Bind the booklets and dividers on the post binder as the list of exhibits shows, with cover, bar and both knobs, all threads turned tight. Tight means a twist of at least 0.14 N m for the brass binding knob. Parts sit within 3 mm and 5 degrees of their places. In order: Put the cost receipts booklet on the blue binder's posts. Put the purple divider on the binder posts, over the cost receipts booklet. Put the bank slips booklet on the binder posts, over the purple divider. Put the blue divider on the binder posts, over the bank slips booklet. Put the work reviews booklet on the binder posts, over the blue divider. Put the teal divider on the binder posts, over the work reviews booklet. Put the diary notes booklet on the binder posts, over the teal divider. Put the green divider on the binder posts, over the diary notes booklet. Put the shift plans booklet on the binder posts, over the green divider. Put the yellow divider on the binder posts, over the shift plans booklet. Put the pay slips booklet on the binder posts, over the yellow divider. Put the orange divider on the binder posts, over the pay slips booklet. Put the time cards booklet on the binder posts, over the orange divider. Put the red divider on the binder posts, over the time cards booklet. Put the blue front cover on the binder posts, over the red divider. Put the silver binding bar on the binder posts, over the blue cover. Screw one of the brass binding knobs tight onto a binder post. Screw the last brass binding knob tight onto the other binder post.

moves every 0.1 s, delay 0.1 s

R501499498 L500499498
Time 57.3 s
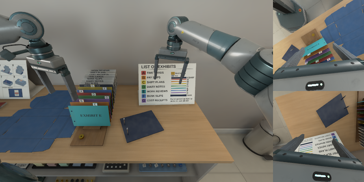C536 R544579385500600500406500535128e585531312 L419575346500600500406500535128e354516291

R501498498 L501498498
R500495498e496497501 L501495499e501495502
R500490498e496492501 L501490499e501490502
R500484498e497486501 L500484499e501484502
R501479498e497481501 L500479498e500480501
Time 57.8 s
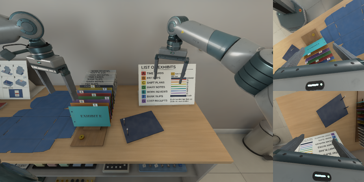C536 R544579385500600500406500535128e584530312 L419575346500600500406500535128e354516291

R501475498e496477501 L500474498e501475501
R501470499e495474501 L501470498e502472501
R500467499e494472501 L501467498e502469501
R500468499e495471501 L501468498e502469501
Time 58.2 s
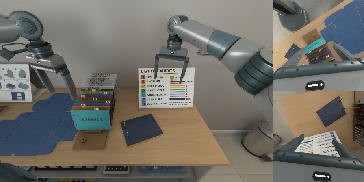C536 R544578386500600500406500535128e584530312 L419574346500600500406500535128e354515291

R500469498e496472501 L500469498e501470501
R501470498e497472501 L500469499e501471501
R501470498e497472501 L501470499e501471502
R501471498e497473501 L501471499e501471502
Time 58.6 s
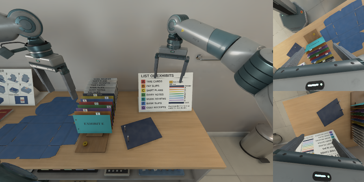C536 R544577385500600500406500535128e584530312 L419573346500600500406500535128e354515291

R501471498e497473501 L501471498e501471502
R501471498e496473501 L500471498e501471501
R501472498e496474501 L500472498e501473501
R501474498e496475501 L500474498e501474502
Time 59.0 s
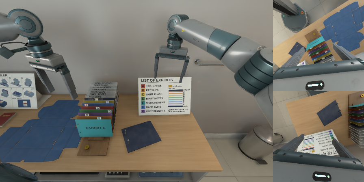C536 R544577385500600500406500535128e584530312 L419574346500600500406500535128e354515290

R500473498e496475501 L501473498e501474502
R500474498e496475501 L501473498e501473502
R501472498e496475501 L501472498e501473502
R501473498e496475501 L501473498e501473502
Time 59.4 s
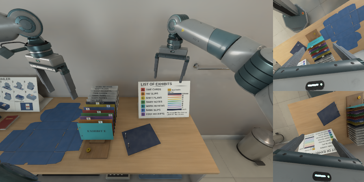C536 R544577385500600500406500535128e584530312 L419574346500600500406500535128e354515290

R501473498e496475501 L501473498e501473502
R501473498e496475501 L500473499e501473502
R501473498e496475501 L500473499e501473502
R501473498e496475501 L500473499e501473502
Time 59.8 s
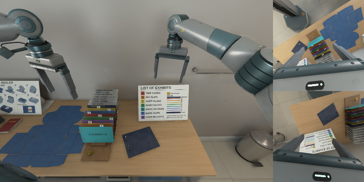C536 R544577385500600500406500535128e584530312 L419574346500600500406500535128e354515290

R500473498e496474501 L501472498e501473502
R500472498e496474501 L501472498e501473502
R501472498e496474501 L501471498e501472502
R501471498e496474501 L501472498e501472501
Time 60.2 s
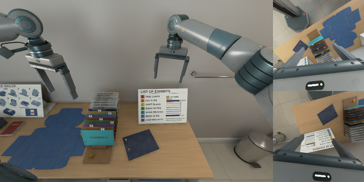C536 R544577385500600500406500535128e584530312 L419574346500600500406500535128e354515290

R501473498e496475501 L501472498e501473501
R501474498e496476501 L501474498e501474502
R500478498e497478502 L500477498e500477502
R500482498e498481502 L500482498e499480503
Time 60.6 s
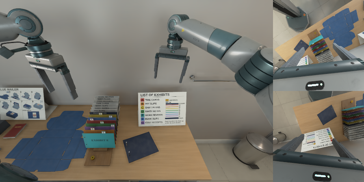C536 R544578385500600500406500535128e584530312 L419574346500600500406500535128e354515290

R501488498e497487502 L500488498
R501493498 L501493498
hold
hold
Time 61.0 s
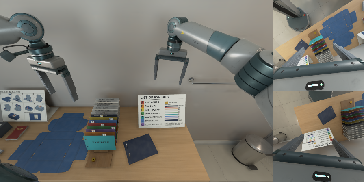C536 R544579385500600500406500535128e585531312 L419575346500600500406500535128e354516291

B501501496
B505504482
B510508465
B514510452
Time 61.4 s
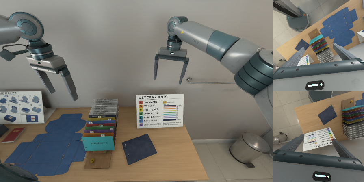C536 R545579386500600500406500535128e584531314 L419575346500600500406500535128e354516289

B515511450
B513509458
B507505476
hold
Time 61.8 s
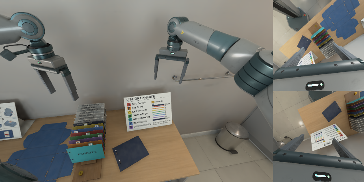C537 R544580385500600499406500535128e584530310 L418576345500600499406500535128e353516288

hold
hold
hold
hold
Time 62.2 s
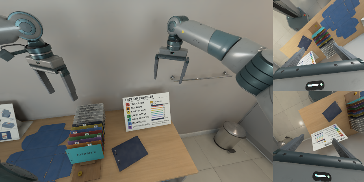C536 R544578386500600500406500535128e585531314 L419575346500600500406500535128e354516292

hold
hold
hold
hold
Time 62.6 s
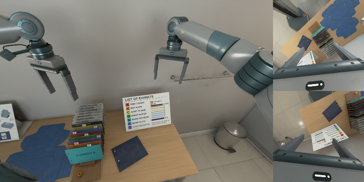C536 R544579385500600499406500535128e584531311 L419575345500600500406500535128e354516290

hold
hold
hold
R497505497503499503460 L497507504500503498460
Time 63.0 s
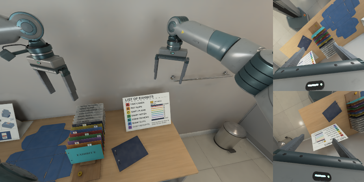C536 R544579385500600500406500535128e585531312 L419575346500600500406500535128e354516291

R493509493506498506460 L493515509500506497460
R486516488510497510460 L488524514500509495460
R481520485512496514460 L486527517501511494460
R478525483514495516460 L485530519501511494460
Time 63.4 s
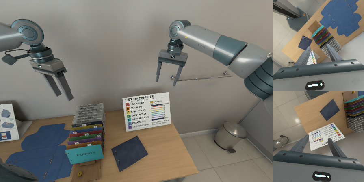C536 R540584383491599509406488532058e597536310 L415582350505600499410505543047e351528292

R476526482515494517466 L486530521501512494465e493548508
R476527482516494518500 L486531522500511495500e497537508
R476526482516494518500 L486530522500512495500
R476525482516494518500 L487531521500512495500e500535510
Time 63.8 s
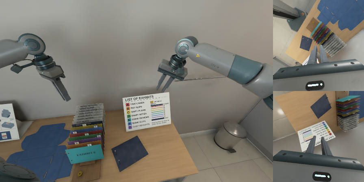C536 R532593377471592526409465521024e613550303 L410593358513599498418512555012e349544295

R475525481516494518500 L488531521500512496500
R475525481516494518500 L489531522500512497500e508553520
R475525481516494518500 L490531523499512498500e512556523
R476524481516494518500 L493531524499512499500e517552527
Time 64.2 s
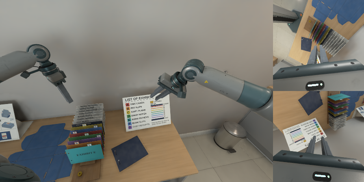C536 R523602372451577540417444506024e624567296 L406604367518598495427517567012e350558300

R477524480516494518500 L495531524498512499500e519545527
R477523480516494518500 L498531524498512500500e522539529
R477522480516494518500 L500530524497512501500e524530531
R477522479516494517500 L502530525497512503500e526523533
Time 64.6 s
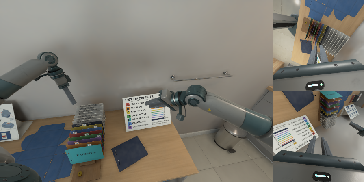C536 R515611366434557548431429489024e629588285 L405615376518598489438520576012e357572309

R477522479516494517500 L503530526496512504500e528516535
R478523479516495517500 L504529526496512505500e529511535
R478522478516495518500 L506529525495512505500e531507536
R478522478516494518500 L506529525495512505500e532504535
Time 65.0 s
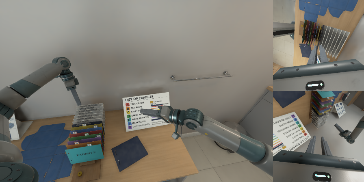C536 R507619359421533552447420470024e628608274 L406626385512597481449523583012e366576320

R478522477516494518500 L506529524495513505500e533502534
R479522478517494517500 L504529525497513504500e532501532
R480522478516495517500 L503529526498513503500
R481521478516495517500 L499530527500513502500
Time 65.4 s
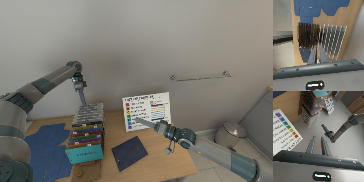C536 R499627352413506550467419452024e627614270 L407636394504596474461526588012e376577331

R481521477516495517500 L496530527502513500500
R481520477516495517500 L493530528504513498500
R482519477515495516500 L491528527505513496500
R485515480512495513500 L491524525506511496500
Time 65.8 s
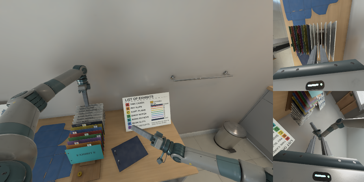C536 R492635345412479543486425436024e619617274 L405647404502597475476525594012e385580337

R490511484509496509500 L492518520506509497500
R495505490505498506500 L496511513
R498502495
R500499497501500501500
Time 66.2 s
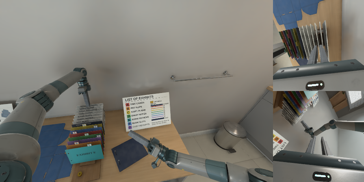C536 R490638341413468538495429430024e614621275 L403653410503598479484521596012e389582339

R500499499
hold
hold
hold
R501498498 L501498497
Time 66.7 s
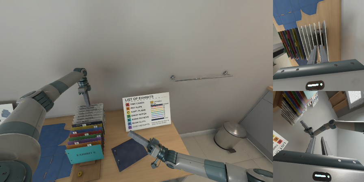C536 R490638341413468538495430429024e613621275 L403653410503598480484521597012e388582339

L501497497
hold
R501498498 L501497497
hold
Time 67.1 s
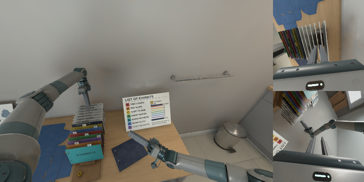C536 R490638341413468538494430429024e614621275 L403652410503598480484521597012e388582339

L501498498
hold
L501502497
L502509495
L502517493500499499500
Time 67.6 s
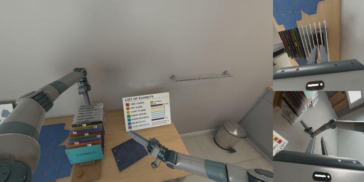C536 R490638341413468538494430429024e614621275 L403653409503598480484521597012e387582338

L502522492
L502523493
L502523493
L502521494
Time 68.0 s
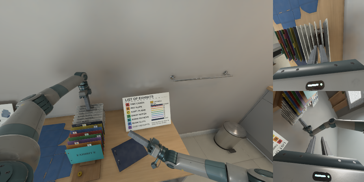C536 R490638341413468538494430429024e614621275 L404661407504598479484521596012e387586337

L501519494
L501514495
hold
L501502497
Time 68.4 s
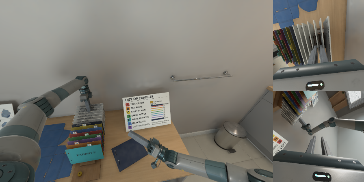C536 R490638341413468538494430429024e614621275 L404667406504598479484521596012e388588336

hold
L501498498500500500488
hold
hold
hold
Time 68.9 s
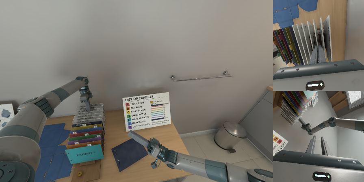C536 R490638341413468538494430429024e614621275 L404667406504598479484521596003e388589336

L500494499
L500484501
L500470504
L499455507
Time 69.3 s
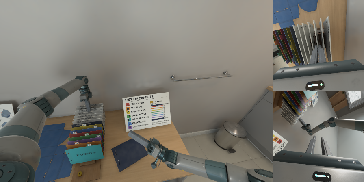C536 R490638341413468538494429429024e614621275 L404664407504598479484521596003e387587336

L499444509e504474511
L499437510
L499434510
L501434508
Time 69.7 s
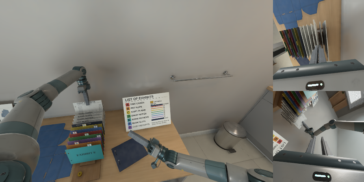C536 R490638341413468538495430429024e614621275 L403644411504598480484521596003e387578339

L508442498497500497500
L522458478493499493500e498484502
L534476459489499489500e487487494
L541490447487499486500e480493488
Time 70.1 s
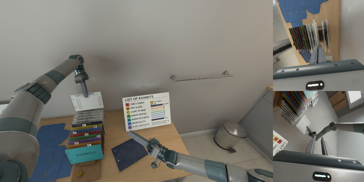C536 R490638341413468538495429429024e613621275 L409628406510596474484527595003e386571340

L544497442485499485500e481498486
L545499441485498484500e482505485
L546500441485498484500e485510487
L545500442485498484500e486513486
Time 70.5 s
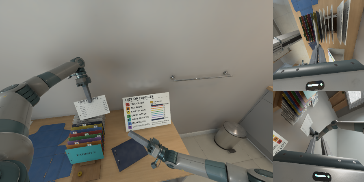C536 R490637341413468538495430429024e614621275 L424628387527587459489545589003e378571334

L545499442485498484500e487514486
L545499442485498484500e488514486
L544498443485498485500e489513486
L542498446486499485500e491514487
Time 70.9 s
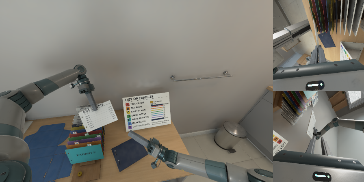C536 R490638341413468538494430429024e614621275 L439628368542573446497560580003e372575328

L537498452487499487500e493512489
L530499462490499489500e495510492
L521499474493499493500
L512499485496499496500
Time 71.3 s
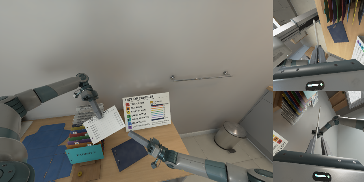C536 R490637341413468538495429429024e614621275 L450627355551559438505570571003e370578324

hold
hold
hold
R494497501
R487494505
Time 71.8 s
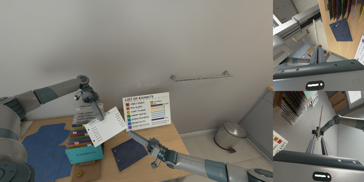C536 R490637341413468538494430429024e614621275 L451627354552558438505570571003e370578324

R479491508
R476490510
R477490509
R481492507
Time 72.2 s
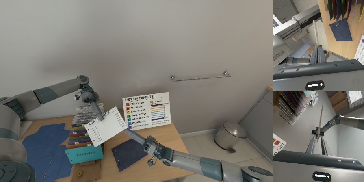C536 R482635344413468538495430429024e608622279 L451628354552558438505570571003e370578324

R489494503
R495497501
R500498499500501501500
R501499499500501501476
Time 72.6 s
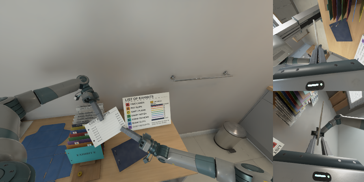C536 R479633346413468538495430429024e605623280 L451627354552558438505570571003e370578324

R501499498
R500499498500500500500
R500499498
L500499498500500500517
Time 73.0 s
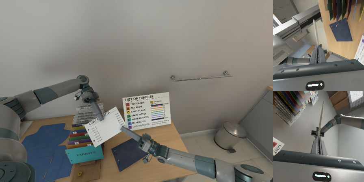C536 R479633346414468539494429429003e605623280 L451627354552558438506571571003e370578324

hold
hold
hold
R502499498 L499497500
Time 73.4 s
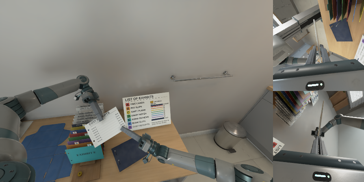C536 R479633346414468539494429429003e605623280 L451627354552558438506571571020e370578324

R508501495 L492489510
R516505492499500500500 L483481518501500500492
R522514493494500500500 L474486517504501504500
R526522495488501500500 L469499508508501508500
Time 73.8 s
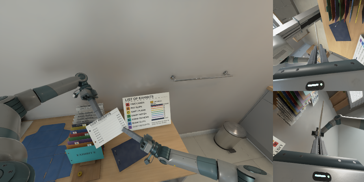C536 R484637344413470540494427432003e609623277 L444623359551561439504569572012e370577325

R528530497483501500500 L466516496512501513500
R530535498479502500500 L464525488515501516500
R532538498477501499500 L463531484516502517500
R533539498476501499500 L463532484517502518500
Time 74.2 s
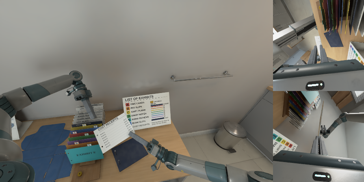C536 R494649344414482548492412453003e615622273 L432632356537578450494556583012e363572318

R534539498477502499500e519488494 L464532484517502517500
R533540498477502499500e516488496 L464531485517502517500
R533540498477502499500 L463531484516502517500
R531542498477501499500 L463531485516502517500
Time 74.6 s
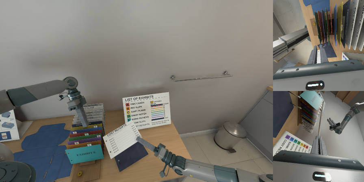C536 R504661344415495552490404475003e622619270 L420642352521591464487539591012e355566309

R525548497482501499500 L467537489514501515500
R518551497487501500500 L472542494512501513500
R510546498 L481541499508501509500
R504536499 L489533502
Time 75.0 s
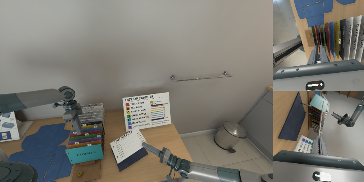C536 R511680344415505553490401494003e621619271 L410658349505598478484522596012e352564304

R501523499 L496519502
R500514498
R501506499 L501501499501500500500
R501502499500500500500
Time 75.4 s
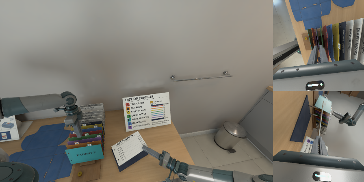C536 R511685343415506553490401494003e617622271 L409662350504598479484521596012e353566304

hold
hold
R500501501
R499502503500500500500 L501500498
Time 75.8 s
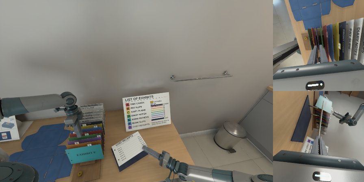C536 R511686344415506553489401494003e617622272 L409662350504598479484521596012e353566304

R499503503 L501506497
R500504501 L501514495
R500507499 L501522494
R500512499500500499500 L501525494
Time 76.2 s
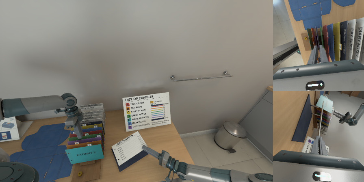C536 R511688345415506553489401494003e615623272 L409666349504598479484521596012e353567305

R499518499501500496500 L501525493501499501500
R499522499501500493500 L502523493
R499522498501500492500 L502520494
R499519498500500493500 L502517495500500500500
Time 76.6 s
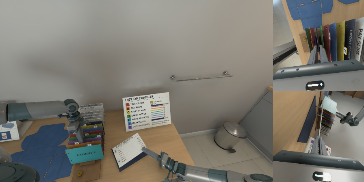C536 R510695345416511553483402493003e613625272 L410675347504598480483521596012e354570306

R500512499 L500511496
L500505497
hold
R500499499501500500514 L501498499500500500488
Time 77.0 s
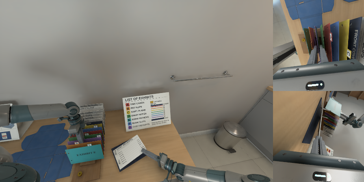C536 R510698345416515553479402494003e612626273 L410678347504598479483521596012e355572306

hold
hold
L501499499
R501499498499500500500 L501497499
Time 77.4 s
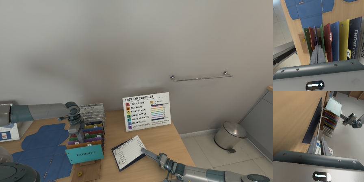C536 R510698345416514553479403493017e611626273 L410677347504598479483521596001e355572306

R503502498497501499500 L500488501
R506505499493501498500 L500476503
R508508500491502498500 L499460506
R509510500489502497500 L499447509
